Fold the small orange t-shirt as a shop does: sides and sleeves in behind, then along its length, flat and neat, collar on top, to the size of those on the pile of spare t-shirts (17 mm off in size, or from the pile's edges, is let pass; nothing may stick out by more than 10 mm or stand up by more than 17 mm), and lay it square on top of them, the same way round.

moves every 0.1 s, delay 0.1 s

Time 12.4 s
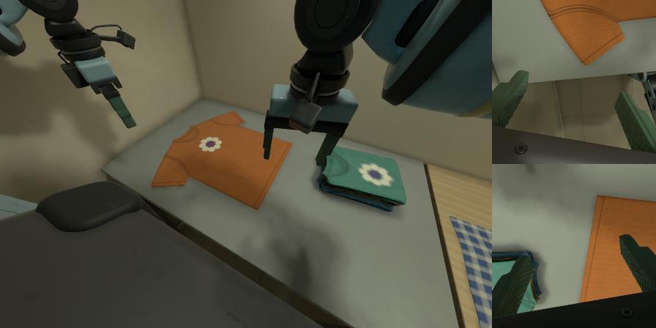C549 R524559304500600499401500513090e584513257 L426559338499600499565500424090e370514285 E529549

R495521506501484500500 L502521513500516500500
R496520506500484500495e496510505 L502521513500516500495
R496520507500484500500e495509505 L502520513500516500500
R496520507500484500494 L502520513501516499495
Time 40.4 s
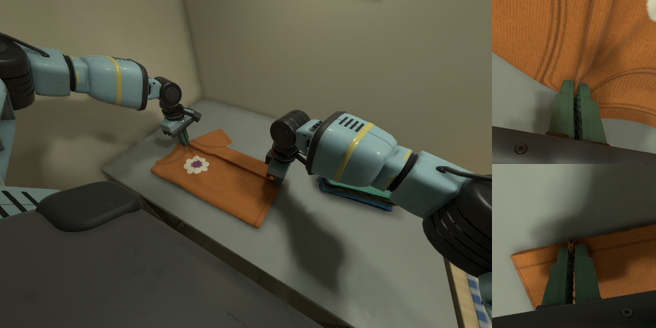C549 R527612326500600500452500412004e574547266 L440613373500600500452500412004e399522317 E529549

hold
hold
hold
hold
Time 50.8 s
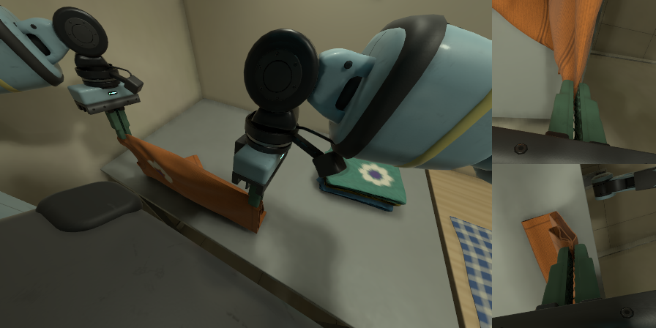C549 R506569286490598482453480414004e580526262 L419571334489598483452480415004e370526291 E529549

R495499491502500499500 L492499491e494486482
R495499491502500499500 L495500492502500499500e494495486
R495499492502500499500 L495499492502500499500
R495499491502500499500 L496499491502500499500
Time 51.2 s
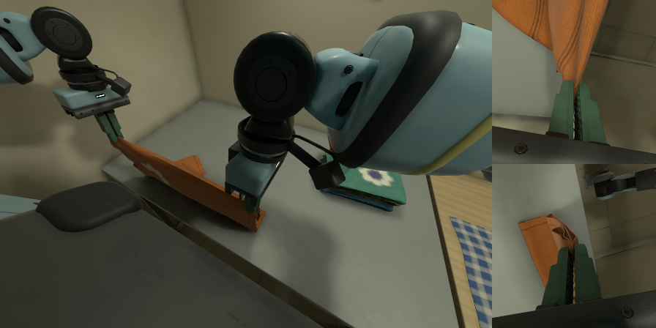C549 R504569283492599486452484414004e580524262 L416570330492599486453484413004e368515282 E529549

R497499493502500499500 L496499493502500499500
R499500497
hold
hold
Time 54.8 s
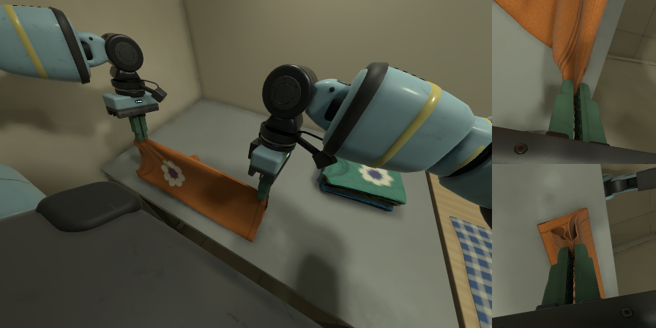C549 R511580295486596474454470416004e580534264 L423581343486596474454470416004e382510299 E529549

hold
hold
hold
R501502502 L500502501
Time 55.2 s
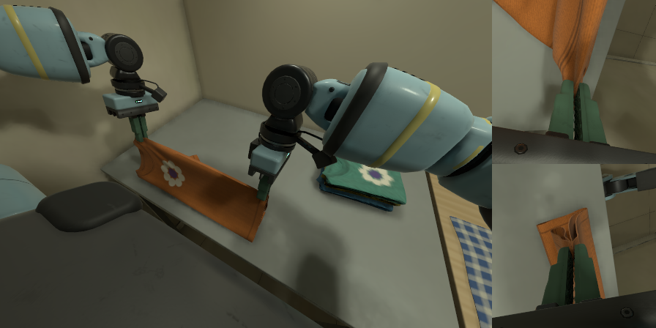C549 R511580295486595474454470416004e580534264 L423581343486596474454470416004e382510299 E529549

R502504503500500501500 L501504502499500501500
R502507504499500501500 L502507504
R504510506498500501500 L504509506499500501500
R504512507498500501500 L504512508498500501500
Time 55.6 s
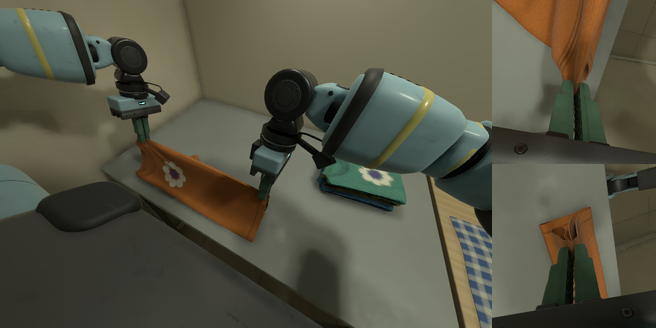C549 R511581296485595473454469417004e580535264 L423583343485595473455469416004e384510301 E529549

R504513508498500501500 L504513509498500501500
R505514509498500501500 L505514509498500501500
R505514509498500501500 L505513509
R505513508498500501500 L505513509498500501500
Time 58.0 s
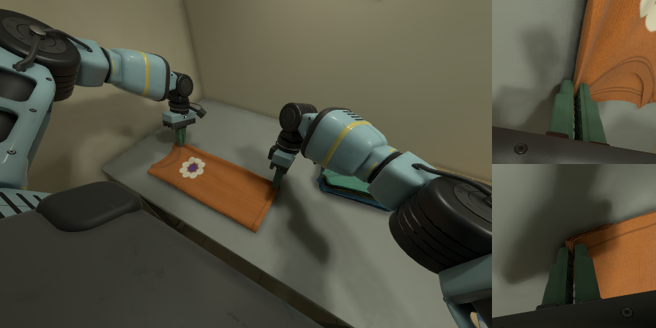C549 R525608321483594470455465418004e565550268 L437610368484594470455465418004e415521324 E529549

hold
R500499501501500500522 L500499501501500500522
R501498502 L501498502
hold
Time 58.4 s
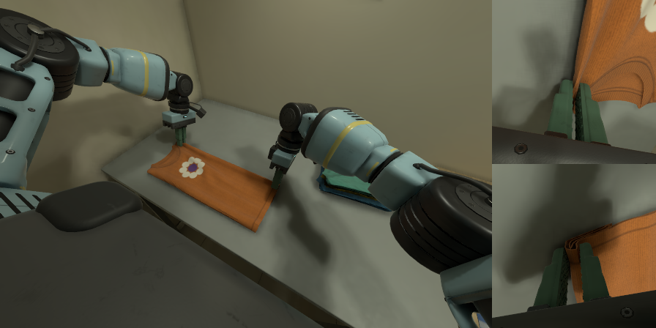C549 R525608321483594471455466417021e566550268 L437609368484594470455466417012e415521323 E529549

hold
hold
hold
hold
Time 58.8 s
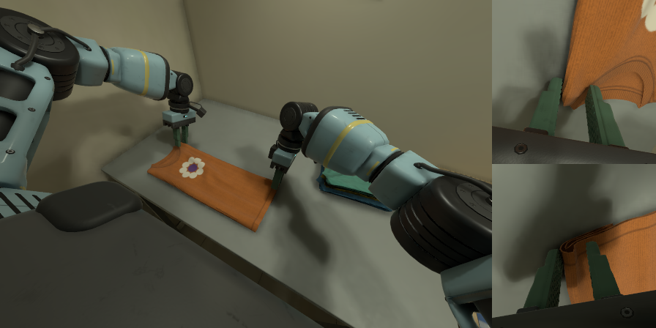C549 R525608321483594471455466417026e566549268 L437609369484594470455466417026e415521323 E529549

R503498505503500498505 L503497505503500498506
R505494510506500496511 L506494510506500496511
R505490509507500496500 L505490508507500496500
R503487505508500496505 L502487505508500496505
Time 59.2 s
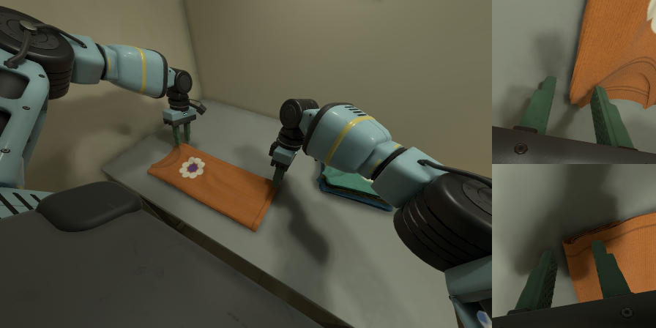C549 R526606324487596476454473416037e566548268 L438607371487596476454473416037e414520323 E529549

R502483502508500496500 L501482502508500496500
R500480501508500496500 L501479501508500496500
R500479501507500496500e509480498 L500479501507500496500
R500481500505500497500e506484499 L500482500505500497500
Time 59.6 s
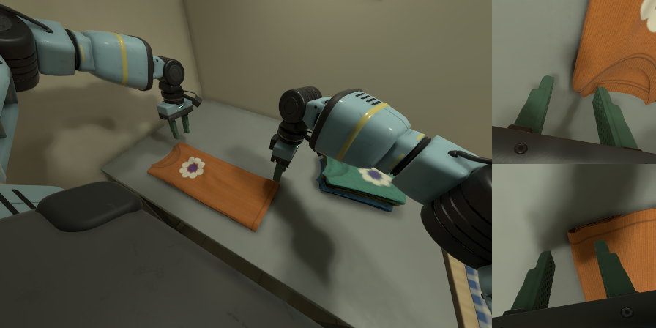C549 R527598325493599488452486413042e571543267 L439599372493599488453486413042e407515319 E529549

R500489500e504491498 L500489500
R500497500e501496499 L500497500501500499503
hold
hold
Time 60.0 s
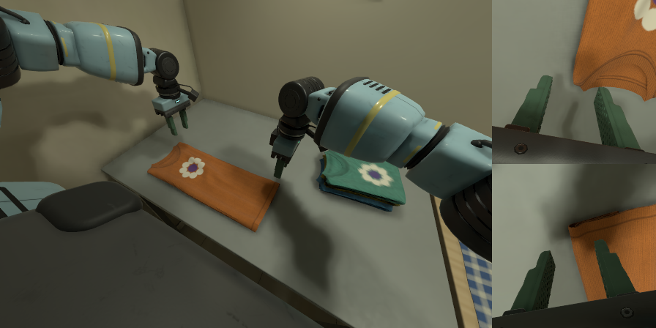C549 R527594325495599491452490413042e573538266 L439596372496600492452490413045e403513316 E529549

L500500500
hold
hold
R500499500501498499500 L496500493501498499500
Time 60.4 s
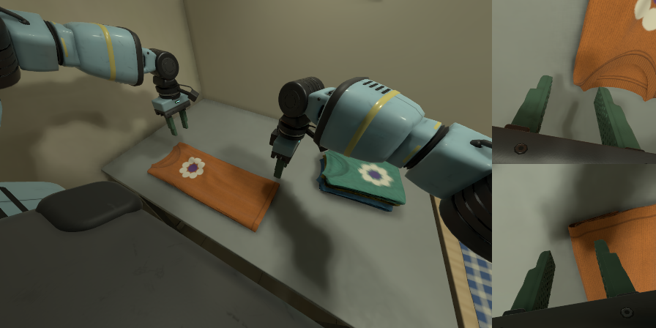C549 R527594325495599491452489413042e573538266 L439596372496600491452490413045e403513316 E529549

R500499500502496499500 L491500485504496498500
R499499500502495499500 L486500475506494496500
R499499501502493499500 L484500469507492494500e453508468
R500499501502493499500 L487500472507492495500
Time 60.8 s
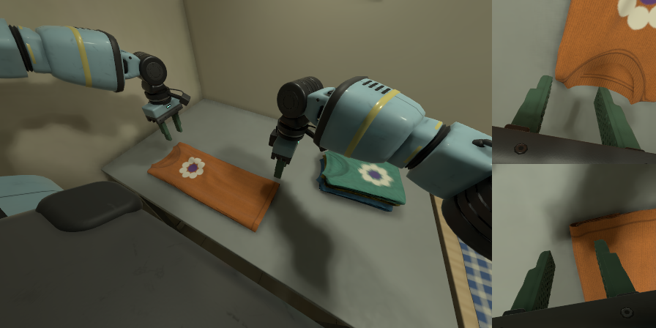C549 R527594325497600493458492410042e573537266 L434595364500600498458498409045e393513310 E529549

R500499500502494500500 L490500477506494496500e463524473
R500499500501495500500 L491500479504494497500e464542475
R500499501501495499500 L492502480504494496500e467564476
R499499501501495499500 L493501482504495497500e476580478
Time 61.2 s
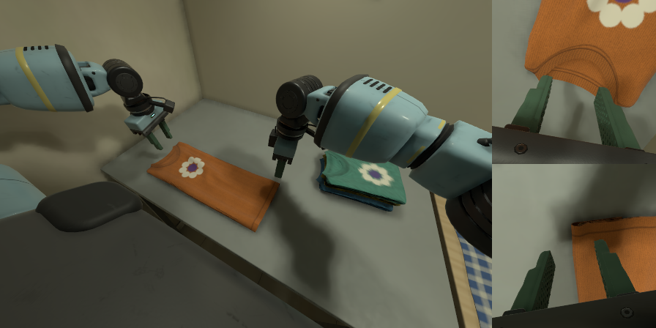C549 R527593325498600495466495406042e573537266 L430595354507599507468509406045e375524297 E529549

R499500500501494500500 L495501484503495497500e490579482
R500500500501495500500 L494501485503494498500e497563482
R500499501501495500500 L493501485503493498500e499544482
R499500501501493499500 L493501481503492497500e498535478
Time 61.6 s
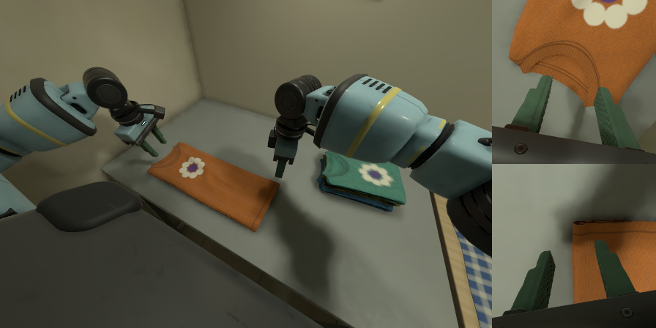C549 R527593325499600497474496404042e574536266 L428595347511598514477517404045e369557288 E529549

R499499501502490499500 L493501477504490496500e498535473
R499499501502488500500 L495501477504487496500
R499500500501487500500 L498501479503486496500e500522478
R499500501501487500500 L502500485502487497500e497507485
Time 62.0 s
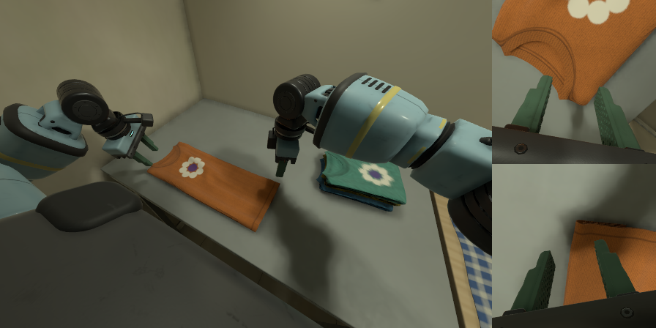C549 R526593326500600499489499401042e574536266 L426595338514596523495524403045e368573277 E529549

R498500501501487500500 L505500489501487497500e496500491
R498500501501487500500 L509501492499487497500e498497499
R498500501500487500500 L512501494498487497500
R498500501500486500500 L515501496498486497500
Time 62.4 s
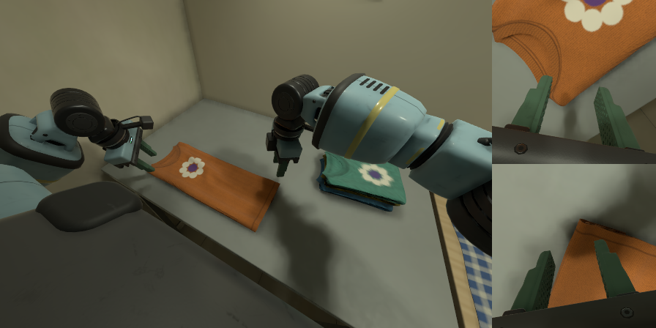C549 R525593326500600500509500400042e574536266 L429596333514596526515524404045e368575273 E529549

R498500501500485499500 L519502497498486497500
R498500501501485499500 L524503498497486496500
R497500502500485500500 L527503500497486496500
R498500501500487500500 L526502502497487497500
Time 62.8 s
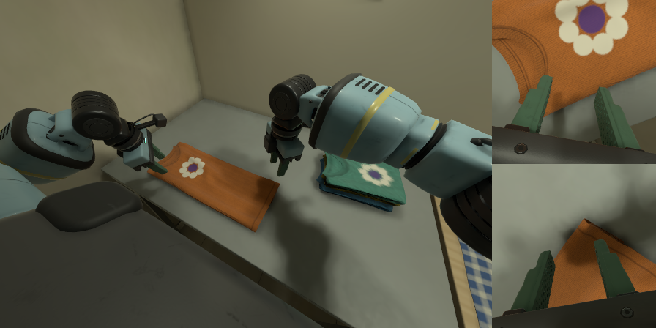C549 R525593327500600500531500405042e572537266 L438597332513596526537519409045e368570279 E529549

R498500501500489500500 L523502503496490497500e507473526
R499500501500490500500 L520502504496491497500e508481522
R499500501500492500500 L517501504497493498500e509489519
R499500501500494500500 L514500504498494499500e509494516
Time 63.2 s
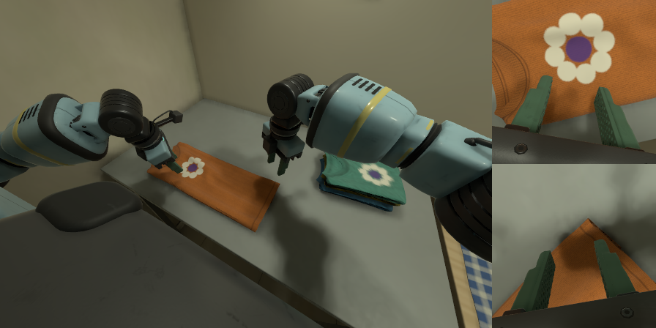C549 R524593327500600500547500412042e571537267 L447598333512597523551514415045e370558290 E529549

L509500503e505498509
R500500500500499500500
hold
hold
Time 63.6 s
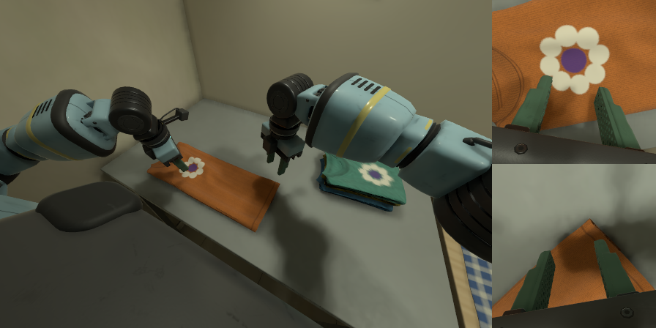C549 R523593327500600500551500414042e571537267 L450598334511597522555512417045e373557295 E529549

hold
R501500500 L501500500
R502500499 L503500500 B500500502
R504500498500501500500 L505500501500501500500 B500500505
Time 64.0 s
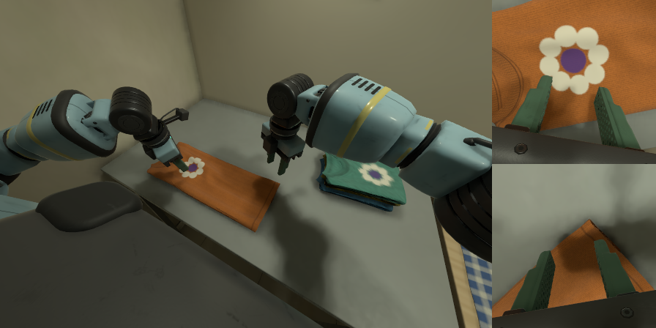C549 R524593327500600500551500414042e571537267 L450598334512597522555512417045e373557295 E529549

R506500498500502500500 L506501501 B500500507
R508500498500502500500 L508500502500502500500 B500500508
R509500497500502500500 L509500502 B500501509
R510500496500502500500 L511500502500502500500 B500501511
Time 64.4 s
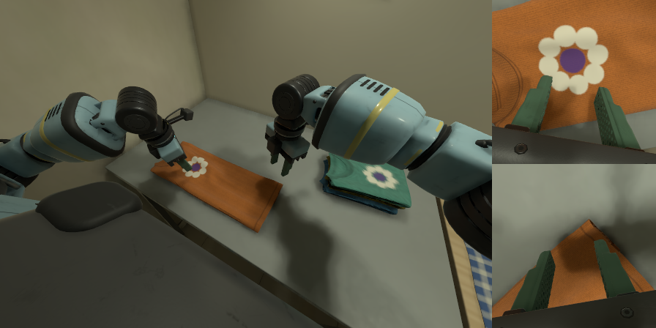C549 R527593326500600500548500412042e574537266 L454598335512597521553512416045e377562297 E529549

R511500496500502500500 L512500502500503500500 B500501513
R513500495500503500500e513496495 L514500502500503500500 B500501515
R515500494500503500500 L516500502500503500500 B500501516
R515499494500503500500 L517500502500503500500 B500500517
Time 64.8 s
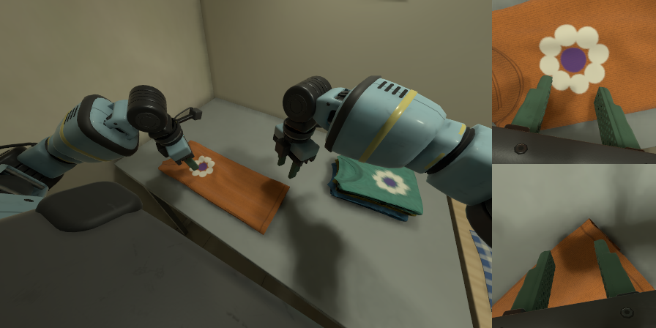C549 R532593324500600500545500411042e579537264 L459598336513597521549512414045e383568301 E529549

R516500493499504500500 L518500502500504500500 B500500518
R518500492500504500500 L520500502500504500500 B501501520
R518500492500504500500 L520500502500504500500 B501501521
R518500492500504500500 L521500502500504500500 B500501522
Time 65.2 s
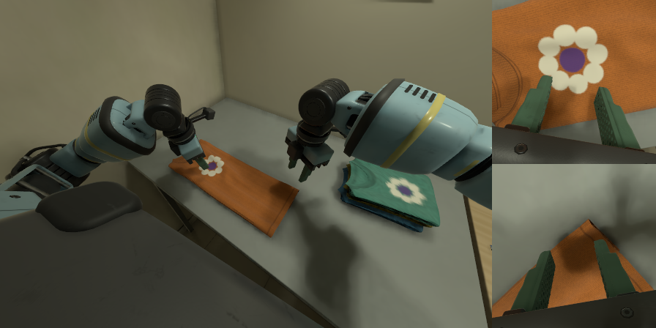C549 R538593322500600500540500409042e586536261 L466598337514597520545512412045e390574306 E529549

R519500491500505500500 L522500501500504500500 B500501522
R520500489500505500500 L523499501500505500500 B500502523
R520500489499504500500e518496488 L523500501500505500500 B500502524
R520500490499504500500 L523500500500505500500 B500501524
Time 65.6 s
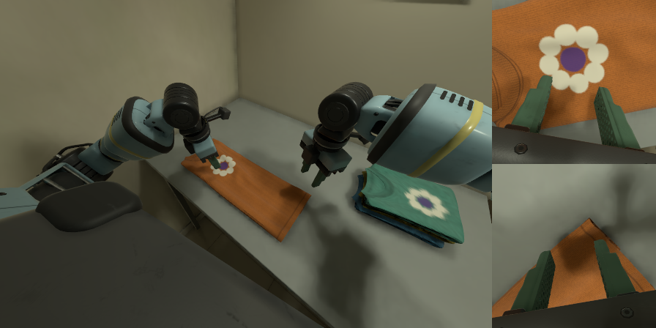C549 R548593317500600500533500406042e594537256 L477598337515597519538512408045e401577311 E529549

R520499489500505500500 L523500500500504500500 B500501524
R520501487500505500500 L524500499500505499500 B500501524
R519501487500505500500 L524500499501505499500 B501501524
R518500488500505500500 L523500499501505500500 B501501524
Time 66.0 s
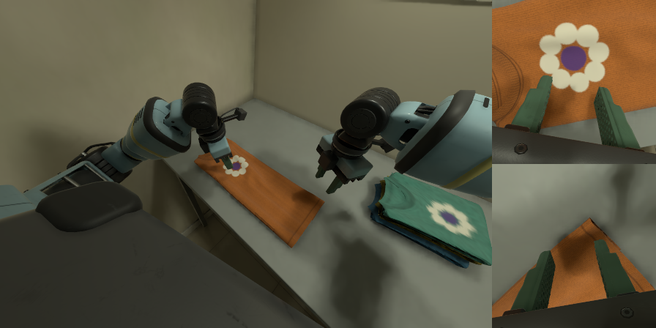C549 R556593312500600500526500404042e602536250 L487598337517597518531511406045e411580315 E529549

R519500488500504500500 L523500498500504500500 B500501523
R518500487500504500500 L522500497500504500500 B500501523
R517499487500504500500 L521499497500504500500 B500501522
R516500488500504500500e513497486 L521500497500504500500 B500501521
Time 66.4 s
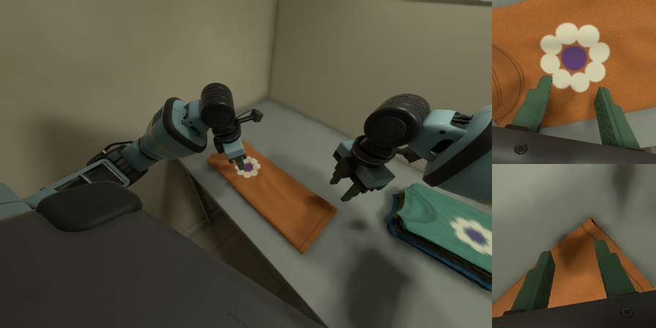C549 R563593307500600500521500402042e609536245 L496598337518597517526512404045e420581316 E529549

R515501489499504500500e512496486 L520500498500504500500 B500501520
R514500488499504500500 L518500497500504500500 B500501520
R513499489500504500500 L517499497500504500500 B500501519
R513500490500503500500 L517500496500504500500 B501501517
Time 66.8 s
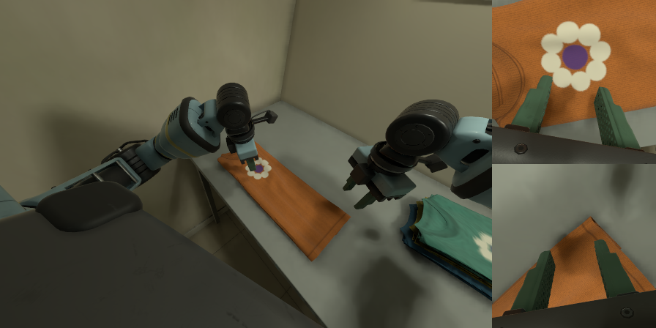C549 R571593301500600500514500401042e615535238 L506598335519597516519512403045e429581318 E529549

R512500490500503500500 L515500497500503500500 B501501515
R510500491500503500500 L513500498500502500500 B500501514
R508500492500502500500 L512500497500502500500 B500501513
R507500493500502500500 L510500497500502500500 B500501511
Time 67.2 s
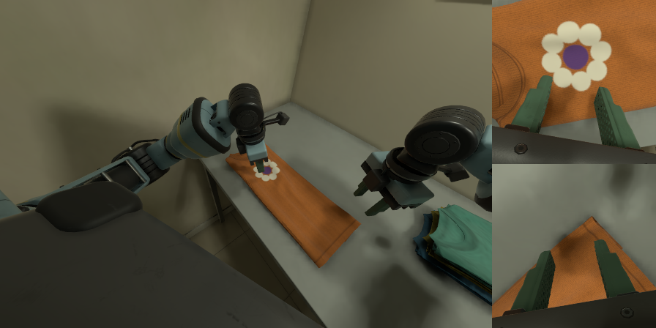C549 R575593297500600500509500400042e618536233 L512598334519597515515512402045e434581319 E529549

R506500494500502500500 L509500498500502499500 B500500509
R506500495 L507500499500502499500 B500500508
R504500496500501500500 L505500499 B500500506
R502500498 L503500499 B500500504
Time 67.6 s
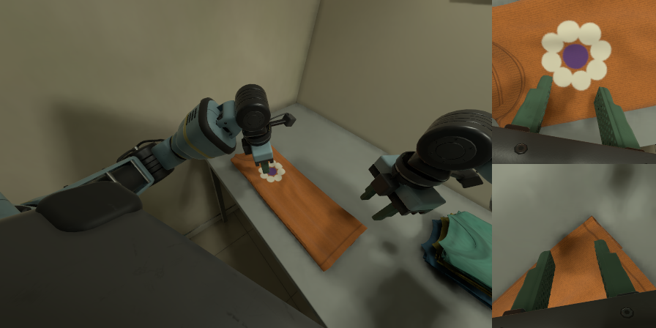C549 R578593294500600500507500400042e620536230 L516598333521597514512512401045e437581319 E529549

R501500499
L501500500
hold
hold
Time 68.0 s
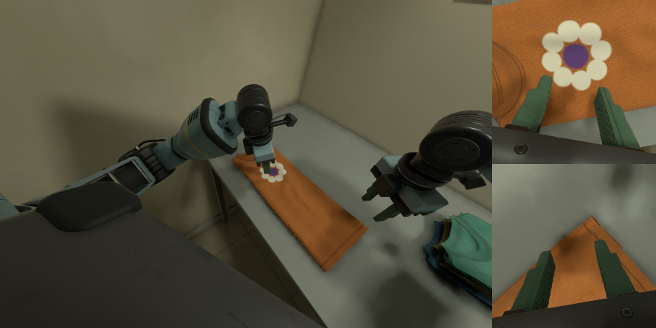C549 R579593294500600500507500400042e621536230 L516598333521597514512512401045e438581319 E529549

hold
E492500
E469500
E440500
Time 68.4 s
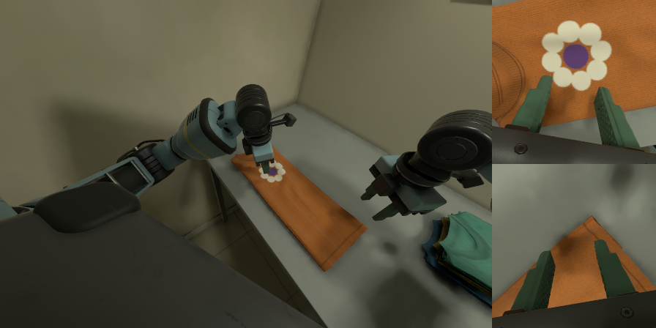C549 R578593294500600500507500400042e621536230 L516598333521597514513512402045e437581319 E528549

E420500
E420500
E443500
hold
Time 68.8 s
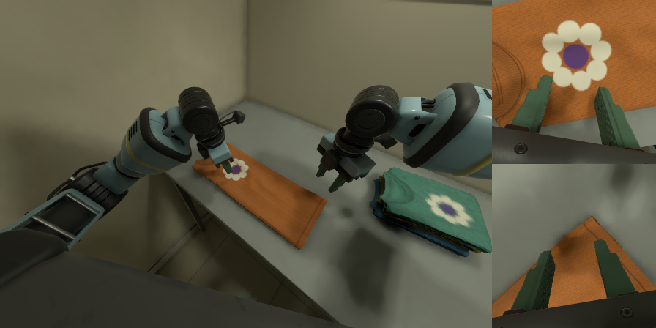C549 R553593315500600500539500408042e614536268 L482598332515597520544512411045e412581294 E510549

hold
hold
hold
hold
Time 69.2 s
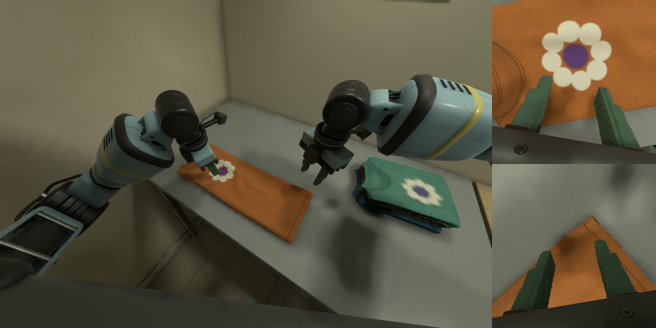C549 R547593319500600500545500411042e611536276 L475598331514597521550512414045e408581287 E506549

hold
R494501502500498500500 L502501498499498500500
R488503506500496500503 L504501495499496500500e500496502
R481505509500493500500 L506503492498494500500e499492504
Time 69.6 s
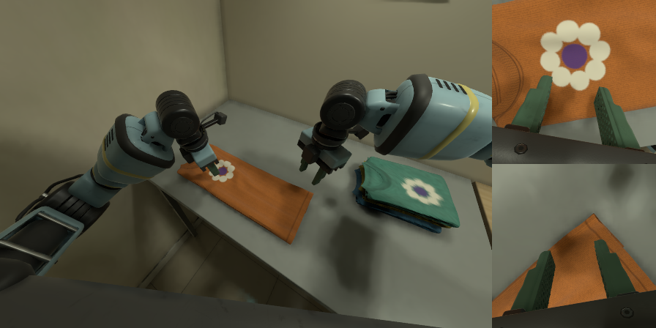C549 R546593319500600500546500411042e610536277 L475598330513597521551511415045e408581287 E506549

R475506511499491500503 L507503491497492501500e500491505
R472506512499490501500 L508504489496491501500e502491506
R471505513500490501500 L509503488496491500503e501491506
R471506513500490500500 L509503488496491500500e501492505
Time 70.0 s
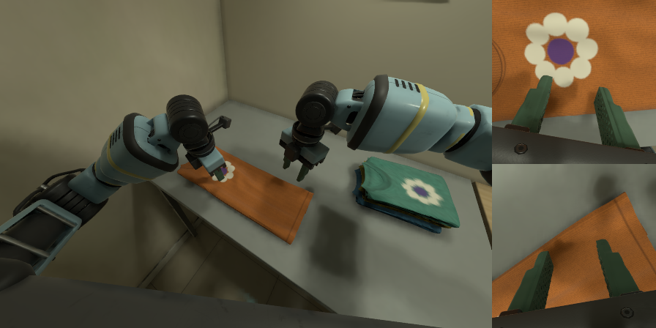C549 R535596324499600499558499419046e601537282 L479600326510598517561508421045e408577289 E506549

R471506513500490500500 L508503489497491500500e502491505
R471506513500490501500 L509503489497491500500e502491505
R471507513500490501503 L509504488496491500500e503490506
R471506514500490501500 L509504488496491500500e504490506
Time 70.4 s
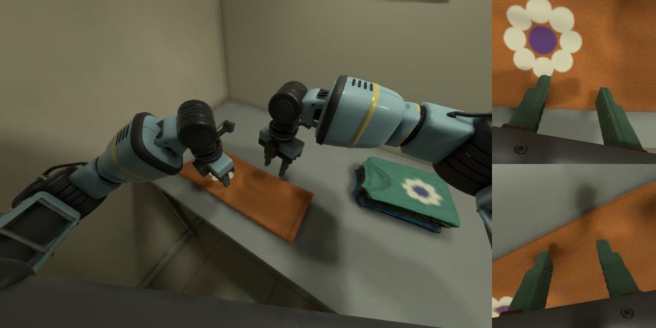C549 R522598330499600498570499429046e588539288 L483601320507599514572504430048e409574292 E506549

R472506513500490500500 L508504489496491501500e503491505
R472506513501490500500 L508503489496492501500e505490505
R473506512501491501500 L508503489497492500500e504490505
R479505509500493501500 L507503491497493500500e503492504
